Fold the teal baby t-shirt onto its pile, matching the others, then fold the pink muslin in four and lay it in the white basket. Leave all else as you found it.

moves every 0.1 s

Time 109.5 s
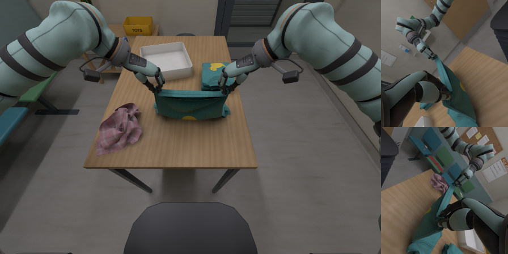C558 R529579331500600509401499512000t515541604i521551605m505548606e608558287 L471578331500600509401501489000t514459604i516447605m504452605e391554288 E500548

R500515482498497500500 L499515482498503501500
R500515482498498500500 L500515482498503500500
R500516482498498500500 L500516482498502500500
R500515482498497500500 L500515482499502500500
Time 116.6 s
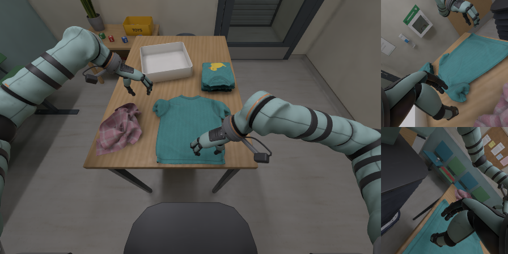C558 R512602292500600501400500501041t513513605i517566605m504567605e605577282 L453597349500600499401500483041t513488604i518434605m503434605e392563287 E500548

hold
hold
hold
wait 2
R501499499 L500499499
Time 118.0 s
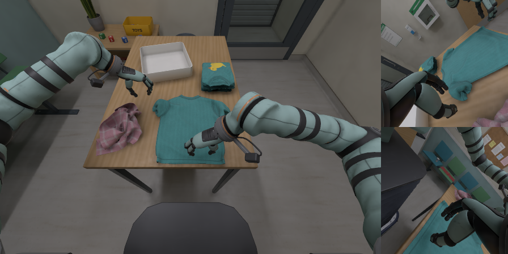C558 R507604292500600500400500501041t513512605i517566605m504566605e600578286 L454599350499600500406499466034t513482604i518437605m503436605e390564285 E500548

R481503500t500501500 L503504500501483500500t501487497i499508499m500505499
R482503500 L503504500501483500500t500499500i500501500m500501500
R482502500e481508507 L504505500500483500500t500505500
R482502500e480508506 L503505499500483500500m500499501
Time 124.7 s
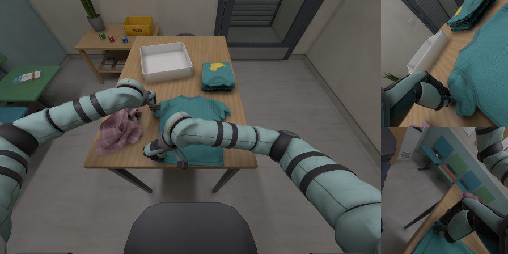C558 R470622295500600501400500501000t513526604i517537604m503536604e565593292 L459622352500600500491500400000t513468605i518457606m504469601e396575286 E500548

R500499500 L497495501
R499497500 L496493501
R500496499 L496491501
R500495499 L496491501
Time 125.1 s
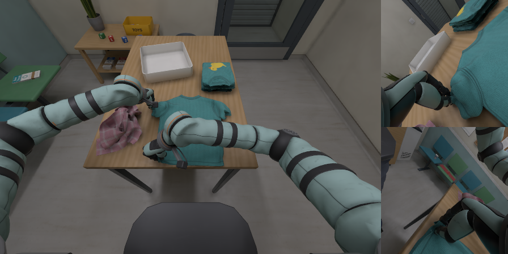C558 R470621294500600501400500501000t513526604i518537604m503536604e565592291 L458619353500600500491500400000t513468605i518457606m504469601e395573286 E500548

R500494499 L496491501
R501494499 L498490501
R501495499 L501489501
R501495499 L502489501
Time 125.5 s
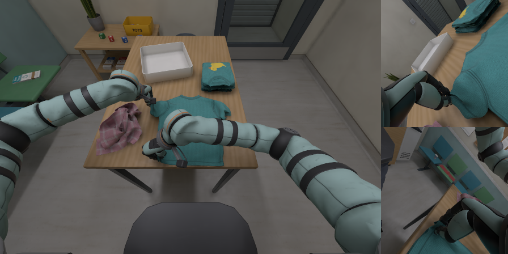C558 R470620294500600501400500501000t513526604i518537604m503536604e565591292 L457616354500600500491500400000t513468605i518457606m504469601e394571286 E500548

R501495499 L502489501
R501494499 L502488501
R502494499 L502488501
R502495499 L501489501
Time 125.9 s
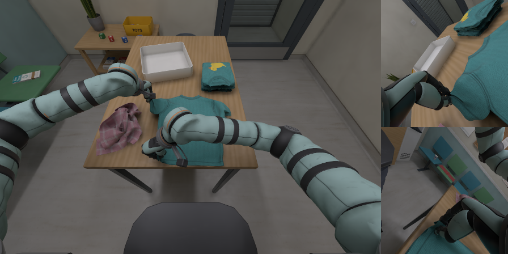C558 R470618294500600501400500501000t513526604i518537604m503536604e565590293 L457611355500600500491500400000t513468605i518457606m504469601e394569287 E500548

R501496499 L501490501
R501497499 L501493500
hold
L501498499
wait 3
R501498498
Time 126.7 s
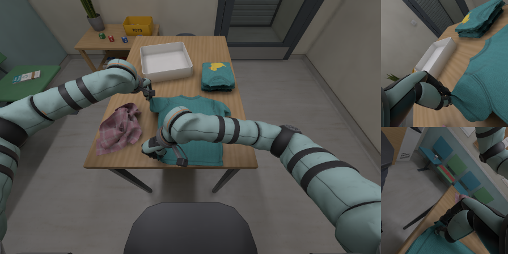C558 R470617294500600501400500501000t513526604i518537604m503536604e565589293 L457609355500600500491500400000t513468605i518457606m504469601e395567288 E500548

hold
hold
L501498499
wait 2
R502497499 L506493498500501500500
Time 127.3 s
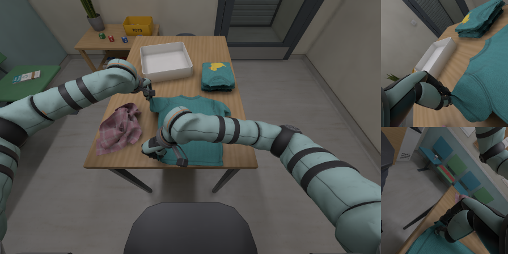C558 R471617294500600501400500501000t513526604i518537604m503536604e565589293 L458609355500600500490500400000t513468605i518457606m504469601e395567288 E500548

R503495499 L512487498500502500500
R504494499 L514485499500502500500
R504494498 L513485499500502500500
R503495499 L513485498500502500500
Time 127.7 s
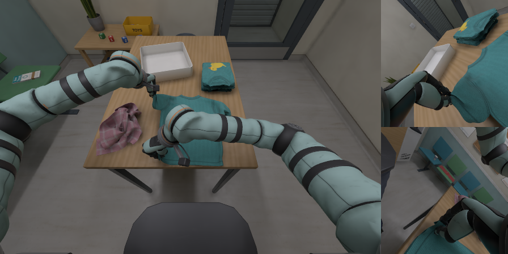C558 R472615294500600501400500501000t513526604i518537604m503536604e566588294 L462604355500600500488500401000t513468605i518457606m504469601e397565290 E500548

R503495499 L513485498500503500500
R505495499 L516488498500504500500
R507495499 L520490499500505500500
R508495499 L522492499500505500500
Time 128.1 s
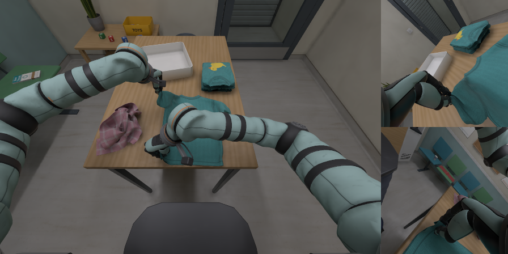C558 R474614294500600501400500501000t513526604i518537604m503536604e568587294 L470599355500600500481500402000t513468605i518456606m504469601e401563294 E500548

R508495499 L522492498500505500500
R508495499 L521492498501505500500
R507495499e505501498 L521493499501506500500
R507498499 L521498499500506499500
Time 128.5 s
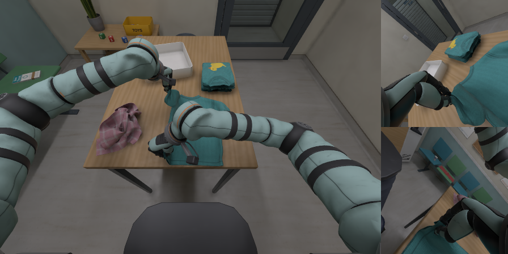C558 R477612294500600501400500501000t513526604i518537604m503536604e570587294 L479597355499600500473500404000t513468605i518456606m504469601e407563297 E500548

R508500499 L521503498500505499500
R508501499 L522506498500505500500
R508501499 L521506498500505500500
R508501499 L521506498501506500500
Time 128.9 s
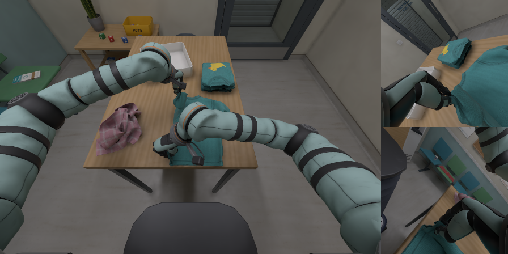C558 R480613294500600501400500501000t513526604i518537604m503536604e574587293 L488600354500600500467499406000t513468605i518456606m504469601e413565299 E500548

R507501499 L520506498501506500500
R506502499 L518508498500505500500
R505502498 L515511498500504500500
R504503499 L513513498500504500500
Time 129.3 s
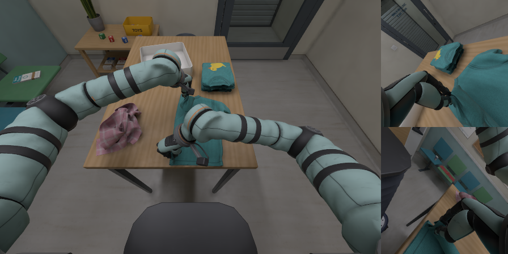C558 R483615294500600501400500501000t513526604i518537604m503536604e576588292 L496605354499600500459500409000t513468605i518456606m504469601e419568301 E500548

R504503499 L513513498500505499500
R505503499 L513512498501505499500
R505503499 L513512498500504500500
R504503499 L510512499500504500500
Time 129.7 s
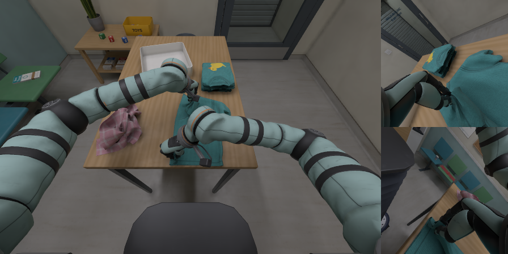C558 R485617294500600501400500501000t513526604i518537604m503536604e578589290 L502611354500600500453500412000t513468605i518456606m504469601e423571301 E500548

R503503499 L508511499
R503504499 L507511499500502500500
R502504499 L506510499501502500500
L503505499
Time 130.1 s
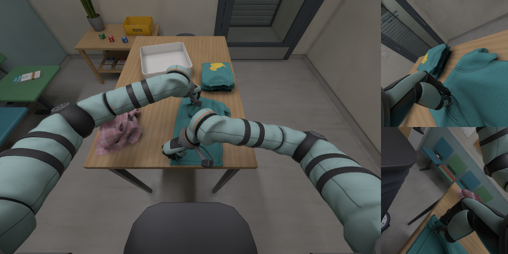C558 R486619294500600501400500501000t513526604i518537604m503536604e580590289 L504616354500600500450500413000t513468605i518456606m504469601e426574300 E500548

R501499499 L501500499500501500500
L500499498
R500499499
hold
hold
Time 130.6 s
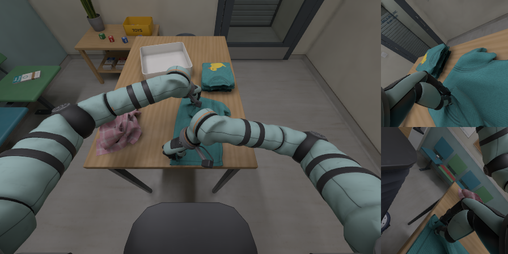C558 R486619294500600501400500501000t513526604i518537604m503536604e580591289 L505616354500600500449500414000t513468605i518456606m504469601e426575300 E500548

L499498499
R499498499
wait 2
R500499499
L500498499
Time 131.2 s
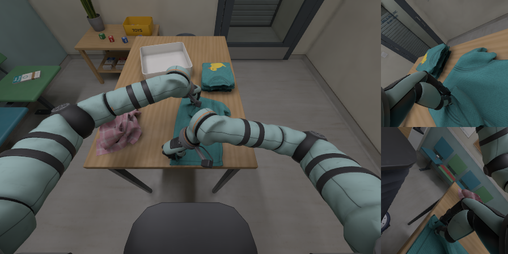C558 R486619294500600501400500501000t513526604i518537604m503536604e580590289 L504616354500600500449500414000t513468605i518456606m504469601e426575300 E500548

R499498499 L496495499500498502500
R496496499 L490490500501496505500
R495494499 L486486500501495507500
R495494499 L485484500500494507500
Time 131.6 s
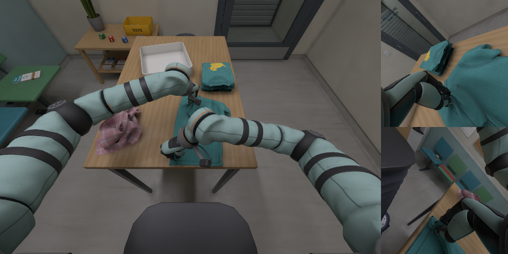C558 R484618294500600500400500501000t513526604i518537604m503536604e578590290 L500613354494600501454498411000t513468605i518456606m504469601e425572301 E500548

R494494499 L485485500500494508500
R494494499 L486485499501494508500
R494494499 L484487499501494508500
R494495499 L481489500501494509500
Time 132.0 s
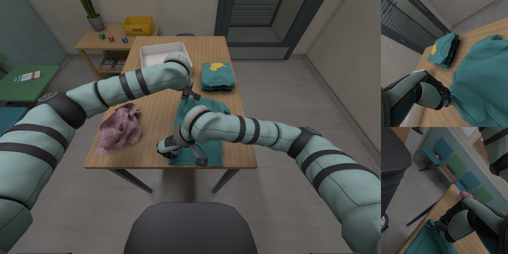C558 R482616294500600500400500501000t513526604i518537604m503536604e576589292 L494608354484599501462494408000t513467605i518456606m504469601e424567302 E500548

R493496499 L479491500501495509500
R492496499 L479491500502495510500
R492495499 L479491500501495510500
R493495499 L479491500501495509500
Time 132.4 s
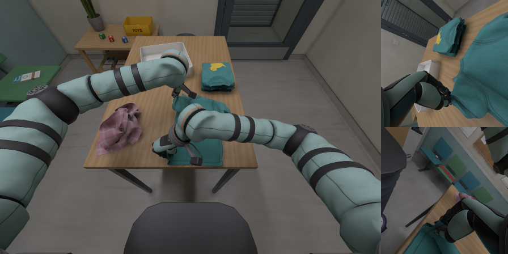C558 R479615294500600500400500501000t513526604i518537604m503536604e573588293 L485604355470595501470492405000t513467605i518456606m504469601e422562303 E500548

R493497499 L479494499502495509500
R492499499 L481499499502496508500
R492500499 L481503499501496507500
R493500499 L481504499501496506500
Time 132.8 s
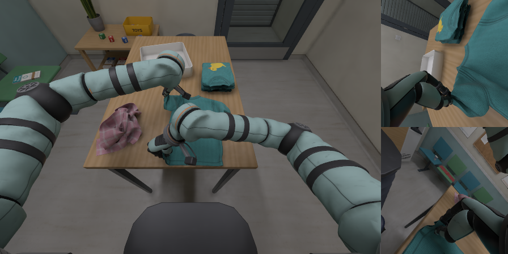C558 R475614294500600500400500501000t513526604i518537604m503536604e569587294 L474604355458591501479491403000t513467605i518456606m504469601e419561303 E500548

R493499499e492504499 L481505499502496506500
R493499499 L481505500502497506500
R494500498 L486503500501498505500
L494500499
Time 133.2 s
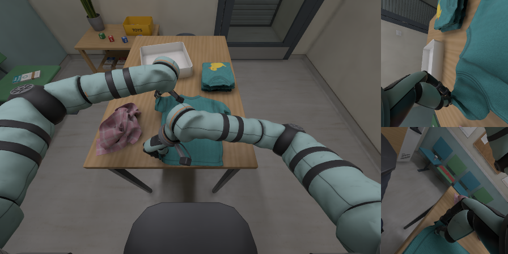C558 R472614294500600500400500501000t513526604i518537604m503536604e566588294 L466606355450587500484491402000t513467605i518456606m504469601e416561301 E500548

L499498498500499501500
hold
hold
hold
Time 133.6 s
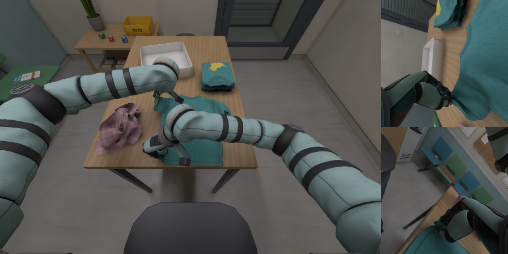C558 R472615294500600501400500501000t513526604i518537604m503536604e566588294 L466606355450586500485491402000t513467605i518456606m504469601e416561301 E500548

L500499499
L502499499500501501500
R503498499 L509497499499502504500
R505498499 L516496499497504507500
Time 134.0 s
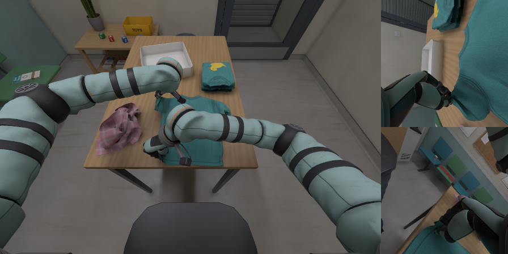C558 R473614294500600501400500501000t513526604i518537604m503536604e567588294 L468606355446584500483489402000t513467605i518456606m504469601e418561302 E500548

R506498499 L519496499497505509500
R506497499 L520496498497505509500
R506497499 L520496498496505509500
R506498499 L519497498497505509500
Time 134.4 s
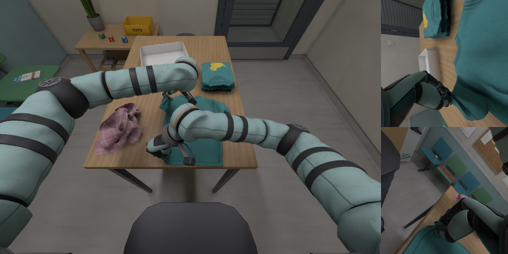C558 R475614294500600501400500501000t513526604i518537604m503536604e569588294 L476605355435576500478481404000t513467605i518456606m504469601e429560305 E500548

R506500499 L518500498498504508500
R506501499 L516503498498503506500
R506502499 L516505498498502506500
R506502499 L516505497498502506500
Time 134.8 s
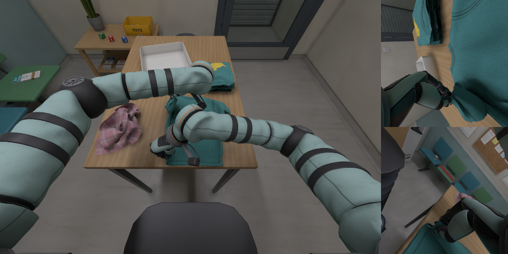C558 R478615294500600501400500501000t513526604i518537604m503536604e571589293 L483607355427569500476475406000t513467605i518456606m504469601e439560306 E500548

R506502499 L515505497498502506500
R505502499 L515505498498502505500
R504502498 L514507498498502504500
R504503498 L513509498498503503500
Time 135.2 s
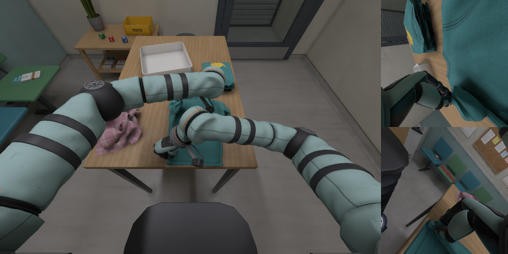C558 R480617294500600500400500501000t513526604i518537604m503536604e574589292 L490610354422563500475470408000t513467605i518456606m504469601e449562305 E500548

R504504499 L513510498498503502500
R504504500 L511509498498502502500
R502502499 L506505498
R500500499 L502500498499501500500
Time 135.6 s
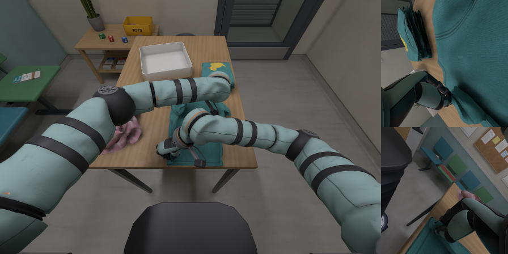C558 R481618294500600501400500501000t513526604i518537604m503536604e575590290 L493614354421561500474467409000t513467605i518456606m504469601e455564304 E500548

hold
hold
hold
R503499498 L503499499
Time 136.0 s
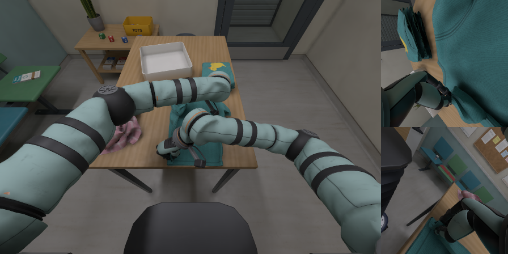C558 R481618294500600501400500501000t513526604i518537604m503536604e575591290 L494613354421561500473466410000t513467605i518456606m504469601e455564304 E500548

R507499498 L507500499
R508498499 L509501498
R507498499 L508501498
R505500498 L506502499501500499500
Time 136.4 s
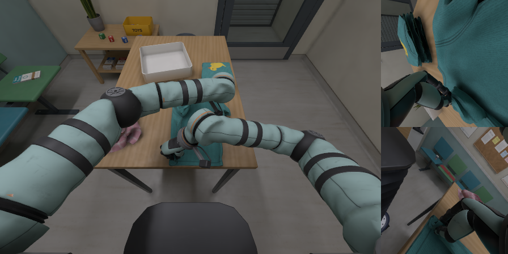C558 R485618294500600501400500501000t513526604i518537604m503536604e578590290 L497615354421561500474466410000t513467605i518456606m504469601e459564303 E500548

R504501498 L503503499501500498500
R503501499 L502503498500500497500
R502501499 L502502498
R501500498 L501501499
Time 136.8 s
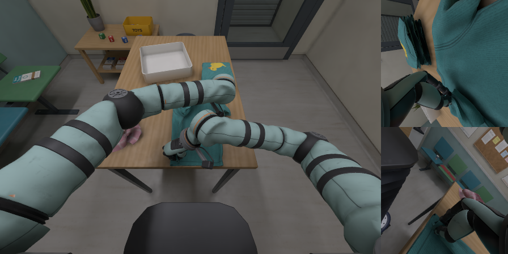C558 R486619294500600501400500501000t513526604i518537604m503536604e580591289 L499617354423564500473467410000t513467605i518456606m504469601e460565302 E500548

L500499499500500499500
R500499499
hold
hold
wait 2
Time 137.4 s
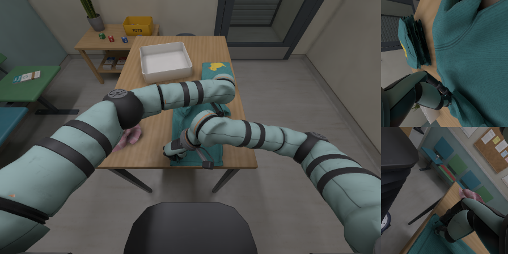C558 R486620294500600501400500501000t513526604i518537604m503536604e580591289 L499617354423564500472467410000t513467605i518456606m504469601e460565302 E500548

L498498498
hold
hold
hold
R500498499t504530486i497483490m501493495 Lt504468482i497524487m500501499
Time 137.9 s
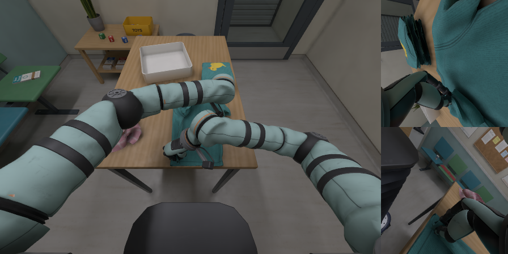C558 R486620293500600501400500501000t513526604i518537604m503536604e580591289 L499617354423564500473468410000t513467605i518456606m504469601e460565302 E500548

R502498499t502516494i499498498m500505499 Lt502485492i499509495m499491502
R503499499t500499500i500517502m500517502 Lt500507499i500489500m499475506
R504499499t500492501i500521502m500526503 Lt500516501i499485500m499474506
R505498499t500488501i500520500m500521500 Lt499519501i498483499m499481503
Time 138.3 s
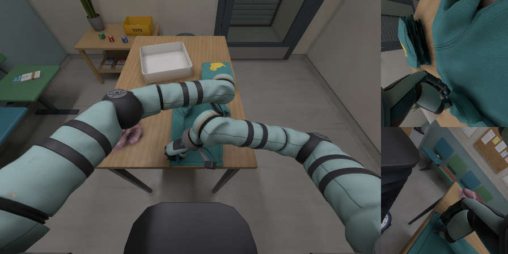C558 R488619293500600501400500501018t513524604i517553606m503556607e582591288 L499617354423564500472467410017t513475604i518445606m503446606e460565302 E500548

R506498499t500491501i500513500m500511499 Lt500514501i498487498m500487499
R505497499i500505500m500502499 Lt500505500i500495499m501494499
R504496499t500499500 Lt501500500i501500500m501497500
Lt500499500
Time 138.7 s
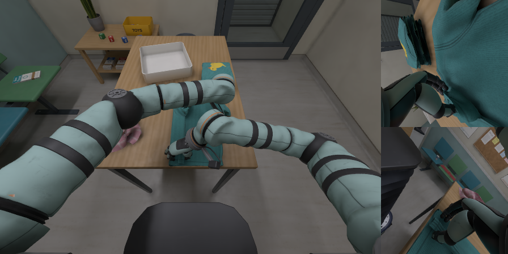C558 R490619293500600501400500501031t513517604i517561605m503561605e584590288 L499617354423564500472467410033t513483605i518437605m504439605e460565302 E500548

Rt500501500 Lt500499500i500502500
Li500502500
hold
R500498499t500497500i500503500m500503500 L500498499t500503500i500497500m500497500
R501492499e500499501 L503494499500500499500t500505500i500495500m500496500
R503486499 L506489498500500497500
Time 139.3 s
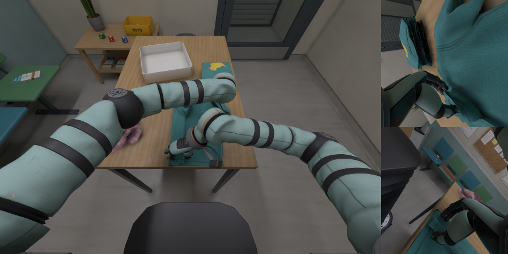C558 R491617293500600501400500501034t513516604i517563605m503563605e584589288 L499616354424565500472468410035t513484605i518437605m504437606e460565302 E500548

R504484499 L506487498500500496500
R504484499 L506487499500500496500t500501500
R504484498 L507487499500500496500e502491501
R506484500500501499500 L505487498500501495500
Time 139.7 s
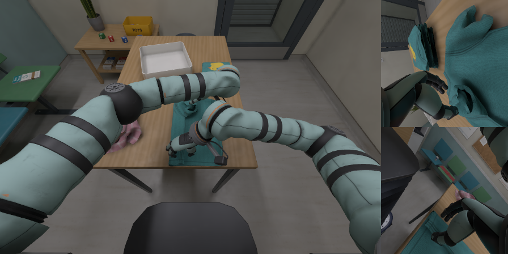C558 R493610293500600501400500501036t513515604i517564605m503564605e586585290 L503610354428570500470470410040t513487605i518434605m504435606e460562303 E500548

R517486504499503500500 L492485495498504492500
R530488508500506500500 L478483491496508489500
R535488510500508500500 L472482489494510487500
R535488511500508499500e533488483 L471482489494510487500
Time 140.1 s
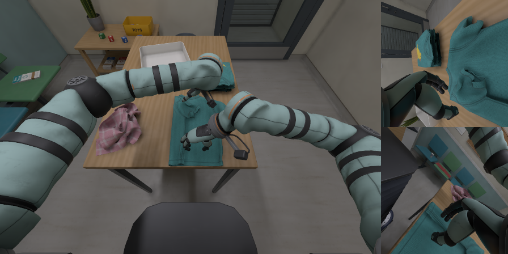C558 R506605297499600501401499511036t513515604i517564605m503564605e598579287 L495604351442581504454471416040t513487605i518434605m504435606e443560306 E500548

R536489511500507499500e531488482 L471482489494510488500
R537489511500507499500e531486480 L471483490494510488500
R537489511500508500500 L471483490494510487500
R536488511500508500500 L471482491494510487500
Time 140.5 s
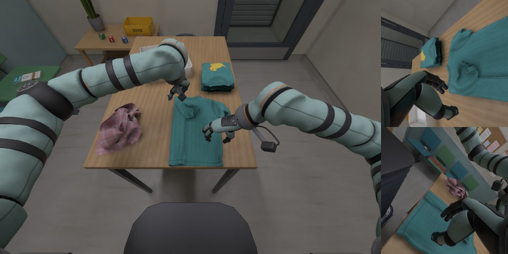C558 R520601302499600501402499520036t513515604i517564605m503564605e611574278 L485598347457590505438475426040t513487605i518434605m504435606e420560303 E500548

R536488510500508499500 L471483490493510487500
R536488511500508499500 L471483490494510487500
R536489511500507500500 L472484491494510487500
R534490510500507499500 L473485492494509488500
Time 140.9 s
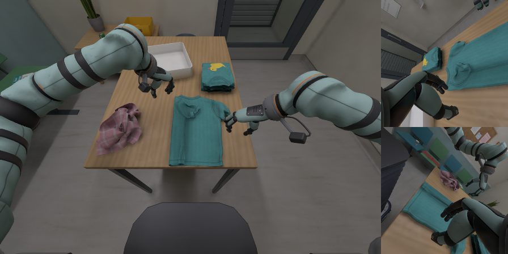C558 R539596308499600501405499533036t513515604i517564605m503564605e623565267 L473591343478598502422484440040t513487605i518434605m504435606e403561296 E500548

R521493506 L483490494496505492500
hold
R501499500500500500500
hold
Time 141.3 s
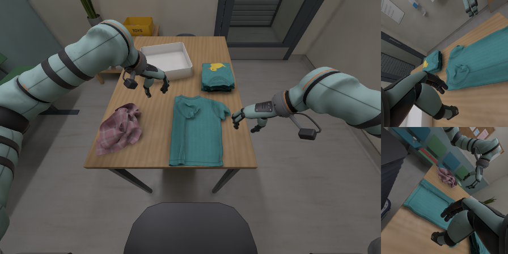C558 R542595309500600501406500535036t513515604i517564605m503564605e625562263 L470590342483598500419486443040t513487605i518434605m504435606e398561293 E500548

L500498499
R499498500500501500500t500501500i500499500 L500498496500501500500
R500501508500508500500m500499500 L506501487499505499500
R500504516500515500500 L512504477499509498500
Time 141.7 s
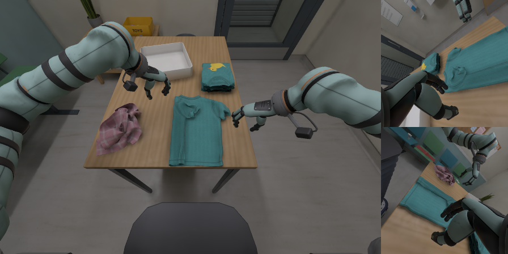C558 R542596311500600500408500540036t513516604i517563605m503564605e625562264 L471590340483599500417486445040t513487605i518434605m504435606e398562292 E500548

R500505520500517500500 L515505472499511497500
R501505521500518500500 L515505471499511496500
R501505521501518500500e493510509 L515505471499511496500
R500505521501518500500 L515506471499511497500
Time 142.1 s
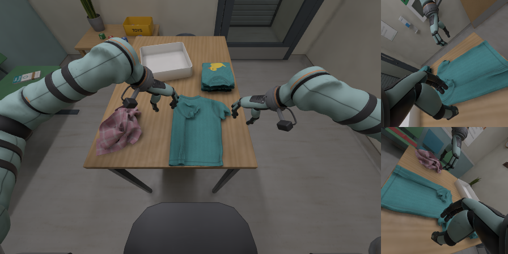C558 R543598320500600500422500562035t513516604i517563605m503563605e623564267 L478592328488599502409490460040t513487605i518434605m504435606e397565291 E500548

R500504521501518500500 L515505472498510497500
R501504521501518500500 L515505472498510497500e505514498
R501505521500518500500 L515505471499511497500
R501505521500518499500 L516505471499511496500
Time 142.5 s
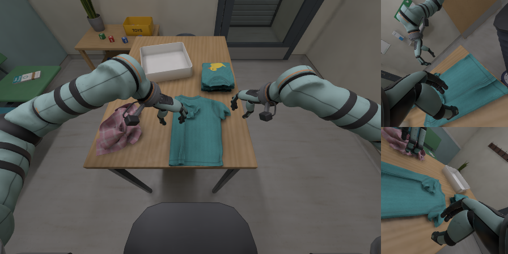C558 R543602331500600499444500583035t513516604i517563605m503563605e619567272 L486596314493600502403494477040t513487605i518434605m504435606e399571290 E500548

R500505521501519499500 L516505472498511496500
R500505521501519500500 L515506472498511497500
R500505521501518500500 L515506472499511497500
R501504519501517500500 L514504474499510497500
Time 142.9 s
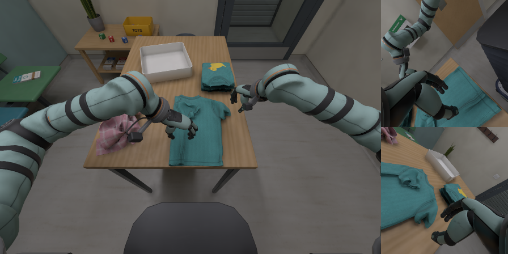C558 R544604341500600500469500595035t513516604i517563605m503563605e614570277 L493599302498600501400498494040t513487605i518434605m504435606e402576290 E500548

R500501511501510500500 L508502483499506498500
hold
hold
hold
